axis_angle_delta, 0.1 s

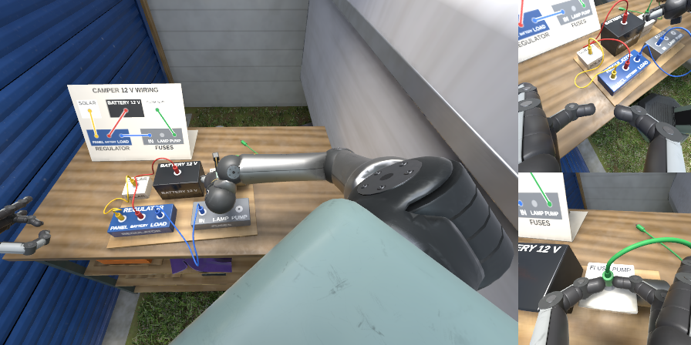R 550 -246 91, 73 -38 -57, -46 -89 0, 9, tips 0 -9 128, 23 104 128, 0 18 131, -23 103 129. L 625 210 180, 15 -71 -69, -98 -19 -2, 24, tips 0 22 129, 23 -99 133, 0 -20 131, -23 -103 129. Base. Head -41 52. Camera 111 -49 682, 46 -41 -79, -66 -75 0

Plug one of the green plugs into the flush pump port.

right position: -0.1 0.1 -0.5; rotation: 0.56 0.65 0.52 0.2; gripper: 0.0; thumb: 0.0 1.2 -0.9; index: 0.0 0.0 0.0; middle: 0.0 -2.2 -1.4; ring: 0.0 0.2 -0.2
left position: 0.0 0.0 0.0; gripper: 2.4; thumb: 0.0 0.0 0.0; index: 0.0 -0.4 -0.4; middle: 0.0 0.0 0.0; ring: 0.0 0.0 0.0
base: 0.0 0.0 0.0
